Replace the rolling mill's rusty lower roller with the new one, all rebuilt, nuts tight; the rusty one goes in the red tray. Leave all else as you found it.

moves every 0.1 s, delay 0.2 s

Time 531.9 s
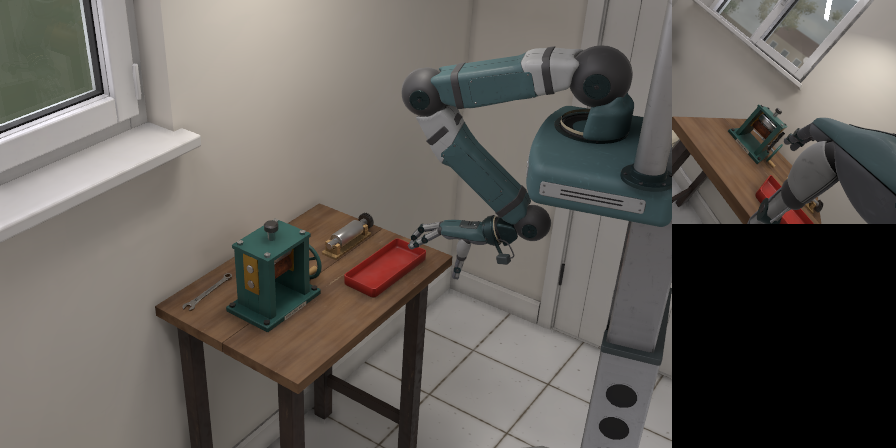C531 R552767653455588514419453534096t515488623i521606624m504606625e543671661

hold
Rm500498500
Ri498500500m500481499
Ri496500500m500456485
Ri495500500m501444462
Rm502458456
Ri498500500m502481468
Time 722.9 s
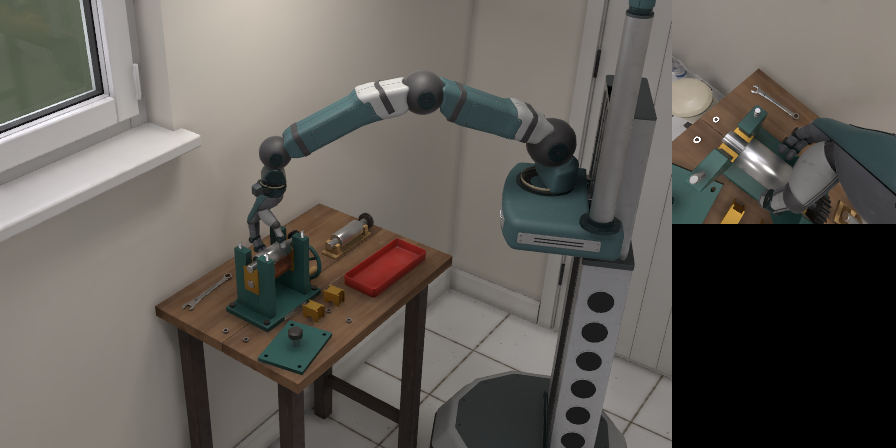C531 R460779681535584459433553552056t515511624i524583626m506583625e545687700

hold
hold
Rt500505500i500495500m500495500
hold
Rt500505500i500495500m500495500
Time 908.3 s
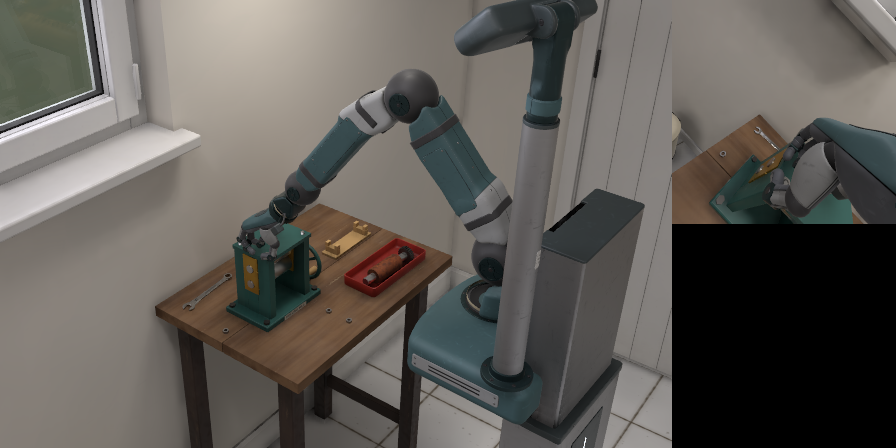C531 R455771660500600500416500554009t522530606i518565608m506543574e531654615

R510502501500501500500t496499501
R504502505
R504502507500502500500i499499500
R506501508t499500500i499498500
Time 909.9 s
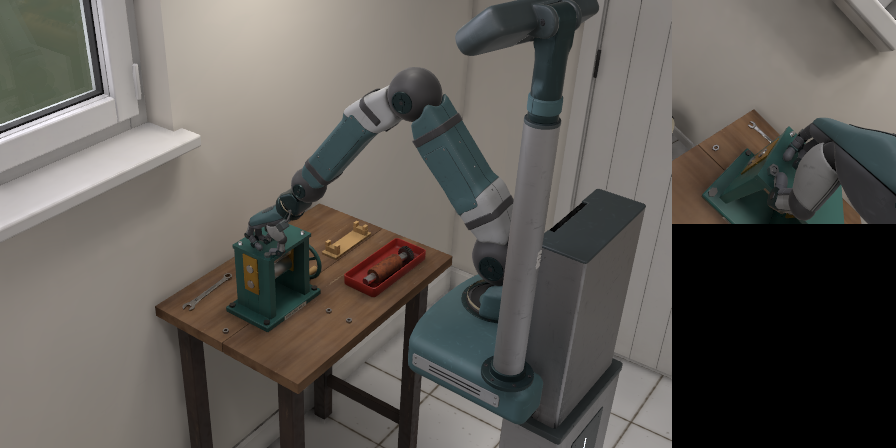C531 R458771664500600500418500557009t514529607i518564607m506543574e533654617

R496500494500499500500t507500500
R494501494500499500500
R493501495500499500500t512500500
R492500495501499500500t515500499
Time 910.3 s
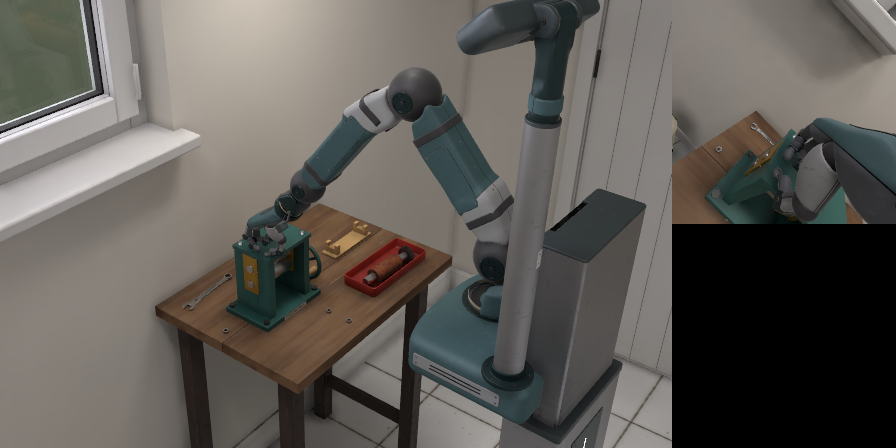C531 R457771663500600499417500556009t509529607i518564608m506543574e532654616

R492500494501499500500t517502498
R499500495t512505496
R511501496t500502499
R514499501500501500500t495500501
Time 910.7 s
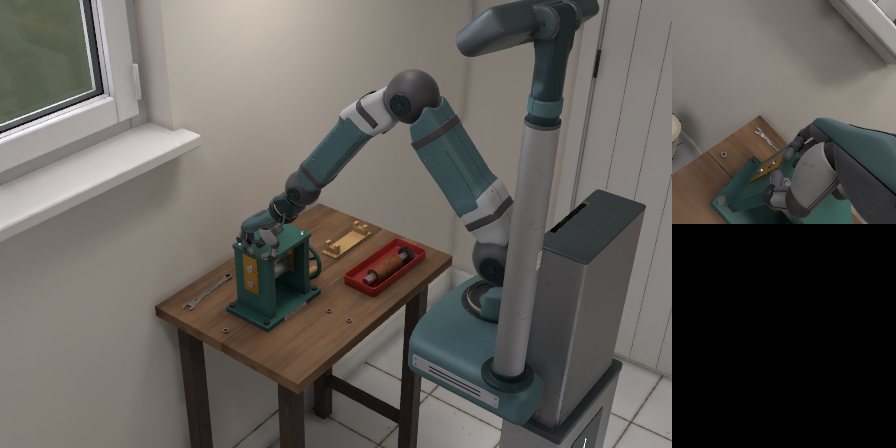C531 R454771659500600500416500554010t522529606i518564608m506543574e531654615

R510500508500503500500t494499501
R505501508
hold
R501500500t499500500
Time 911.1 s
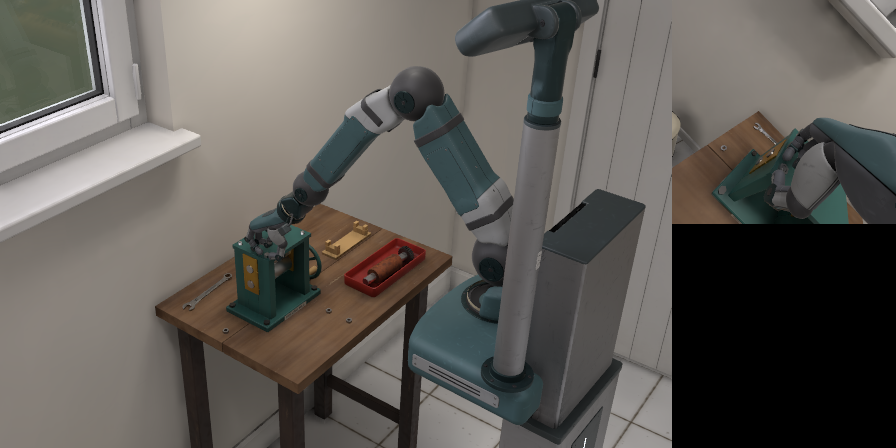C531 R458771661500600500417500556009t519530606i518564608m506543574e533652615

hold
hold
R500500500
R499500499
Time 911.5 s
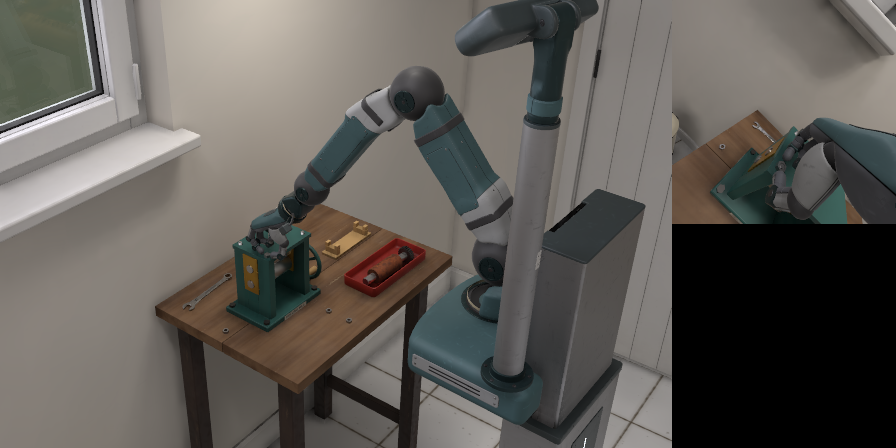C531 R459771661500600500417500556009t518529606i518564608m506543574e534652615

R496499494500498500500
R494499490500497500500
R497499490
R502500492
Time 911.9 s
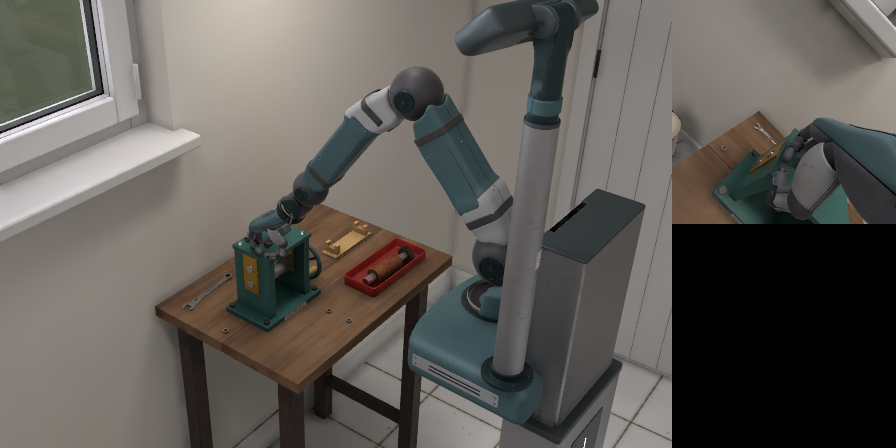C531 R458771659500600500416500555009t518529606i518564608m506543574e533652615

R505501496
R506501500
R505501504500501500500
R505500507500502500500
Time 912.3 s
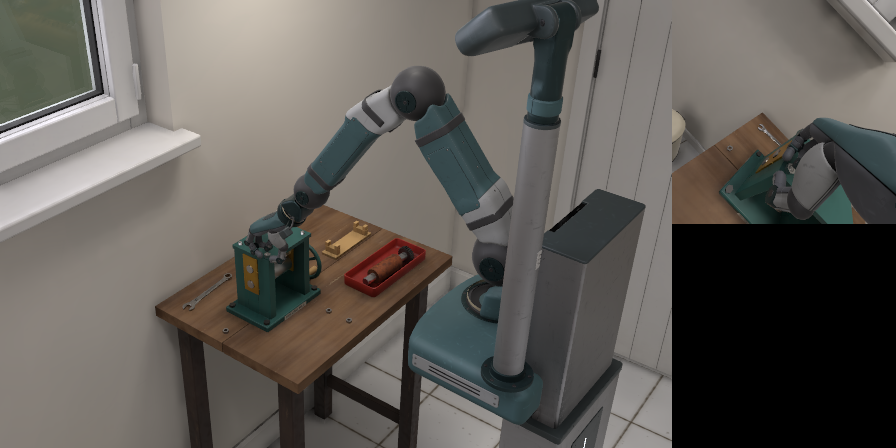C531 R459771657500600500416500554009t518529606i518564608m506543574e534652614

R506500509500502500500
R508500510500502500500i499499499
R509500510500503500500
R506500509i500497499
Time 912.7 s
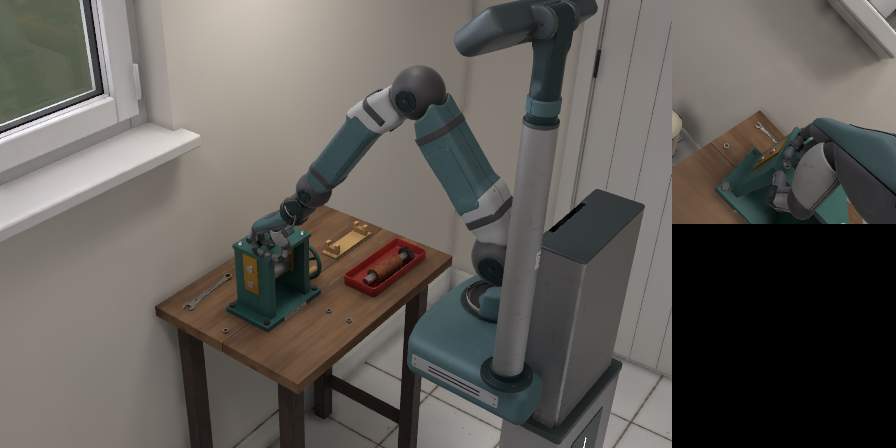C531 R460771659500600500417500555010t518529606i518567609m506543574e534651614

R497499510500502500500
R490499511i500499500
R490500507500500500500
R493502501500499500500
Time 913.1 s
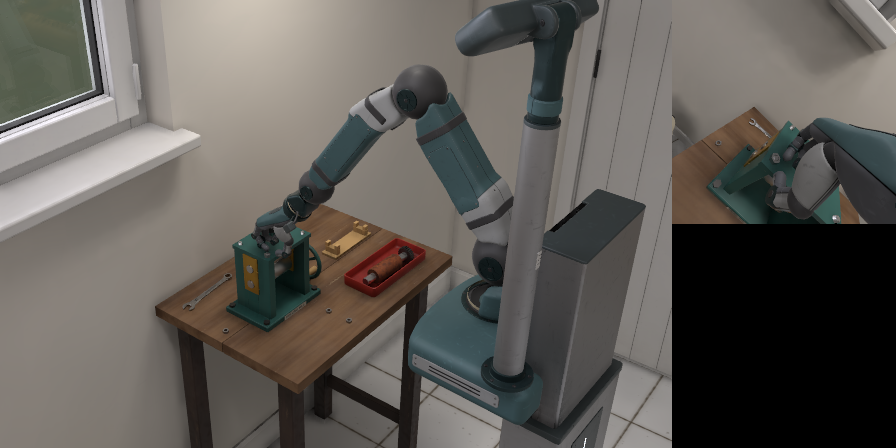C531 R461771664500600500419500558009t517529607i518564608m506543574e535652616

R495501496500498500500
R495500494
R494500492500498500500
R493500491500498500500t503501499
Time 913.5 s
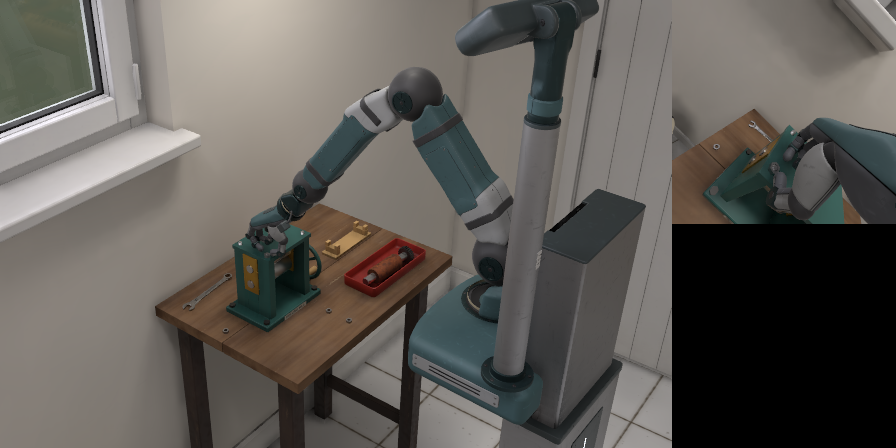C531 R458771664500600500418500557010t516529607i518564608m506543574e533653617

R492499491500498500500t505502499
R493499492500498500500t506502498
R501499492
R510499490t501501499
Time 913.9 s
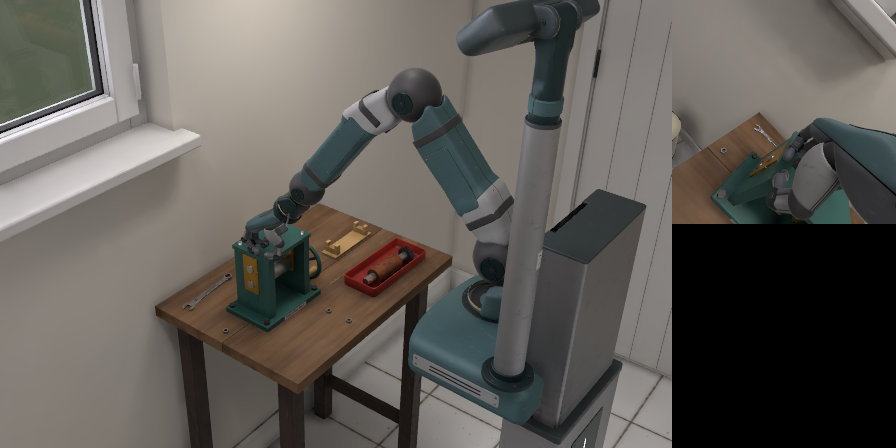C531 R456771660500600500416500554010t517528607i518564608m506543574e532653615

R511499493t499500500
R508501499500501500500
R505502505
R505501507500502500500
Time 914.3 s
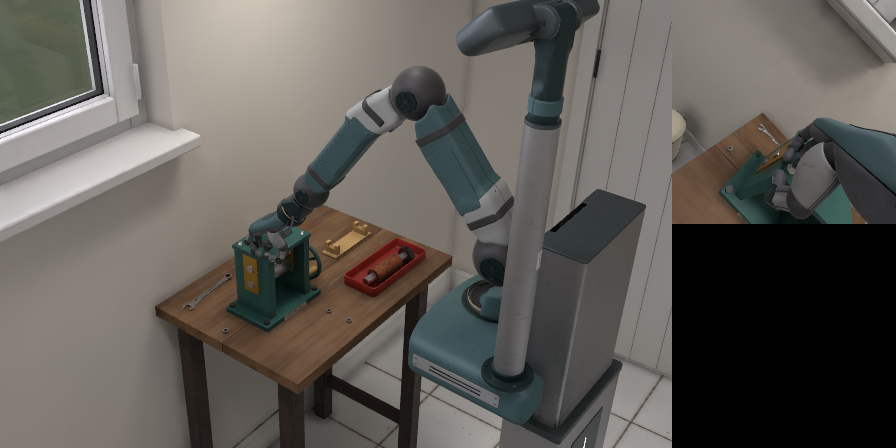C531 R459771657500600500416500554009t519530606i518564608m506543574e534652614

R507500509i499501501
R509500511500503500500
R511500514
R512499518499504500500
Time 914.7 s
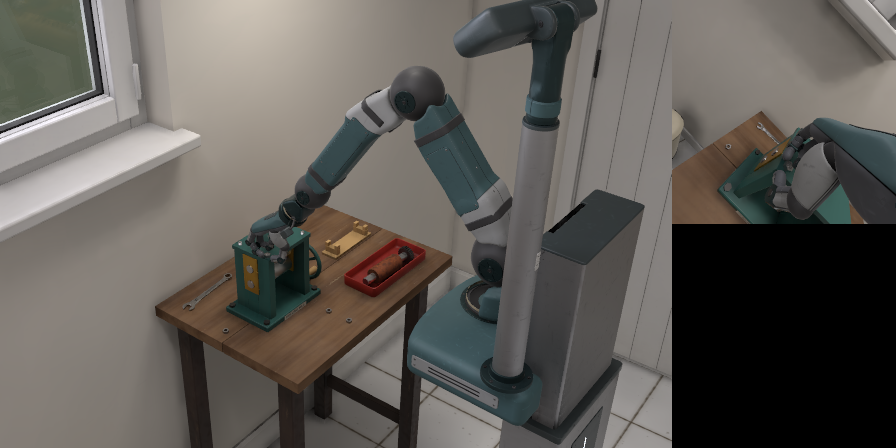C531 R459771658500600500416500555009t518530606i519564607m506543574e534652614

R506499521
R498499520499503501500
R489500507
R489502496500499500500
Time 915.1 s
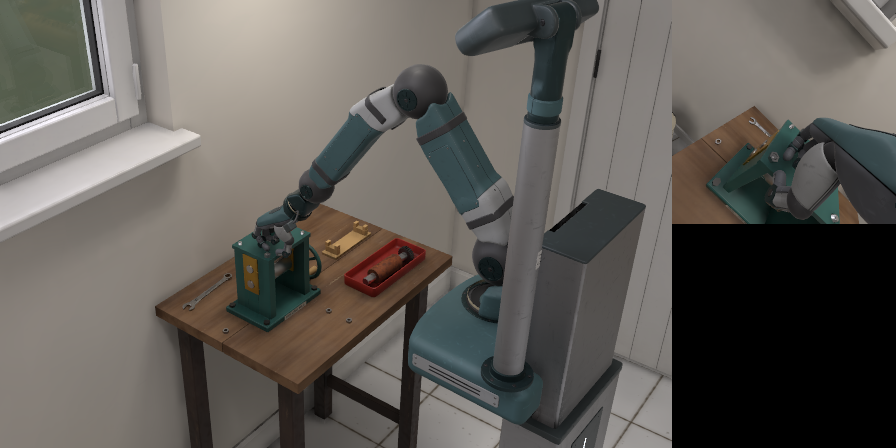C531 R462771665500600500418500558009t518530606i517565608m506543574e535652616

R494501494500498500500
R495500493500498501500t500500501
R493500490500498500500
R493500489500498500500t504499501
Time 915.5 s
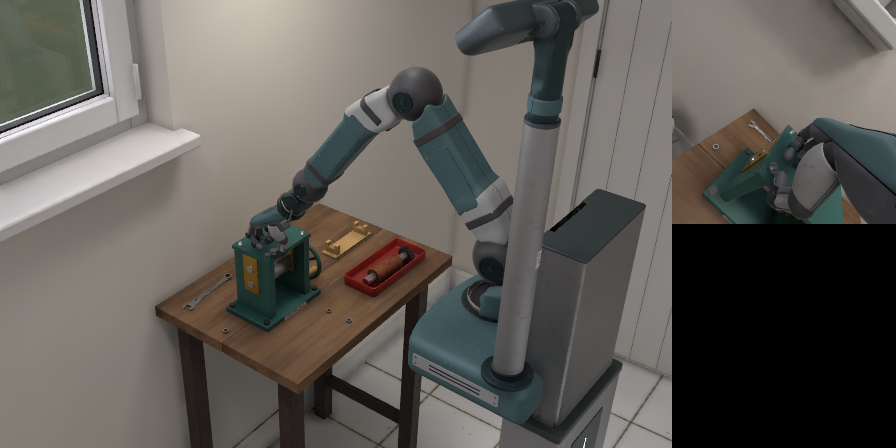C531 R458771664500600500418500557009t516530606i517565608m506543574e533653617

R493500490500498500500t507499501
R494500489500498500500t511499500
R499500488t515499500
R504500490t519500500
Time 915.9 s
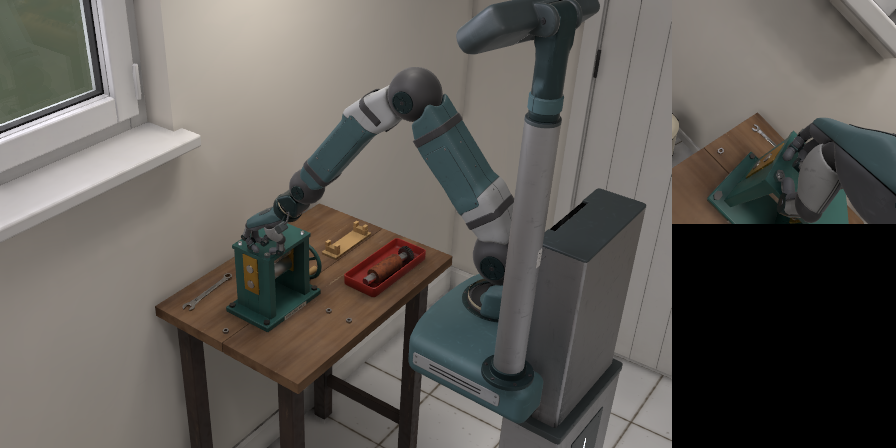C531 R456771661500600500416500554009t503530606i517565608m506543574e532653616

R509501496500501500500t523499500
R511501502500503499500t525499499
R509501503t525498499
Rt523497499
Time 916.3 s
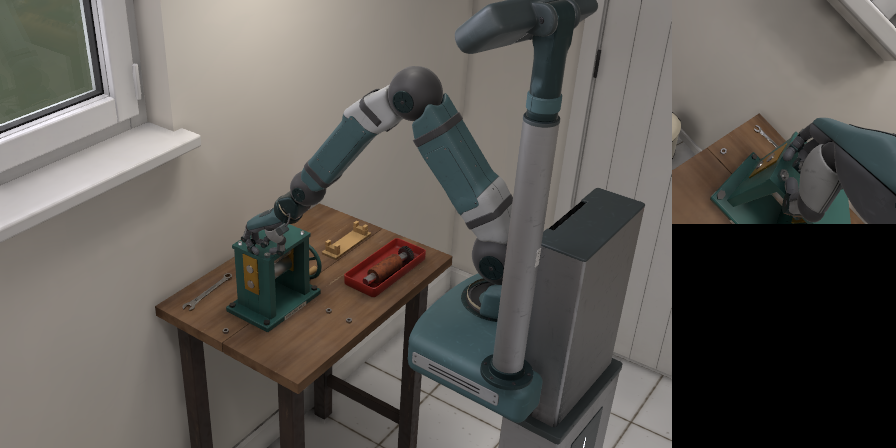C531 R457771660499600500416500554006t502533605i517565608m506543574e533653615

R505499498
R505499497t519496500
Rt518498498
Rt499499501
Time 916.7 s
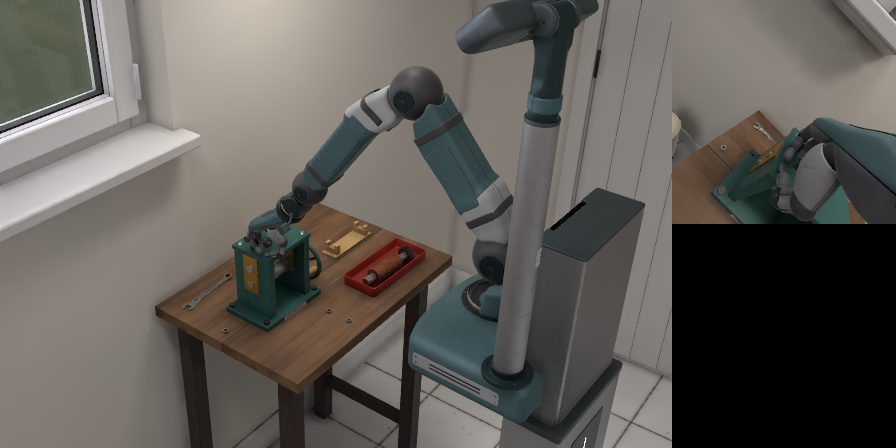C531 R458771660500600499417501555009t520530605i517565608m506543574e533653615

R503501506500501500500t493500502
R501500503t490500502
R502494501t494498501i500502499
R505484500
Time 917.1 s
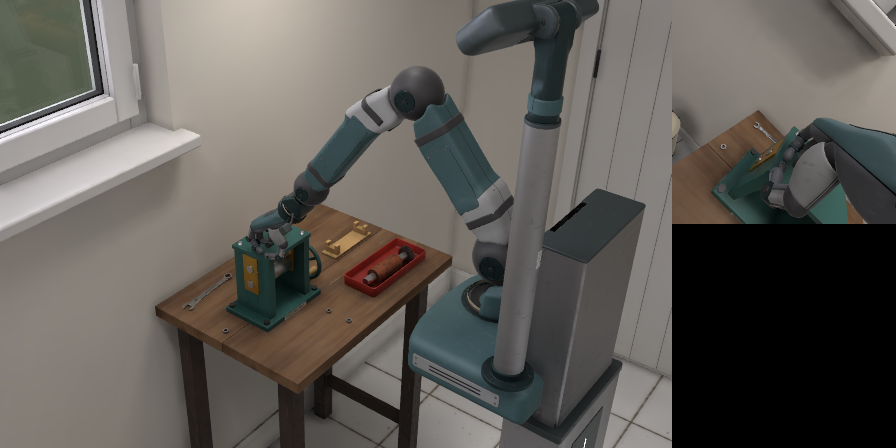C531 R459771661500600500417500556010t522529606i517565608m506543574e533652615

R515478499500502500500
R530479498500504500500
R542485498500505500500
R549494499500506500500
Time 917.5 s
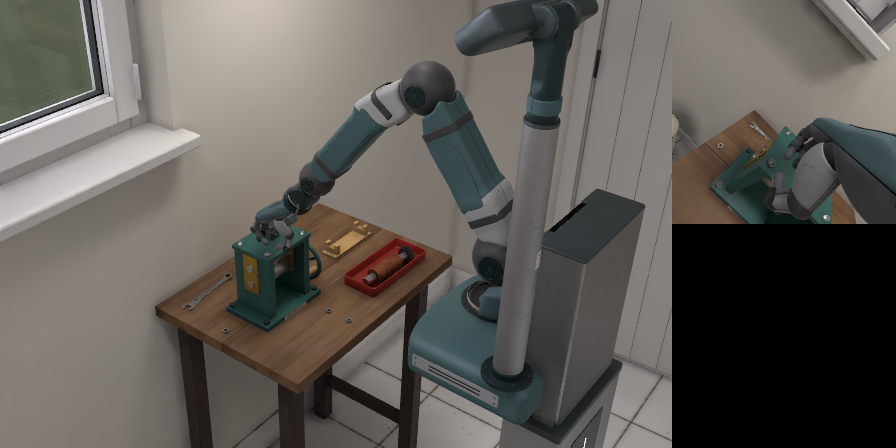C531 R464764661500600500418500558013t518527606i517567607m506543574e538649613

R551499500500507500500
R552500501500508500500
R552503501500509499500
R551509501499509499500
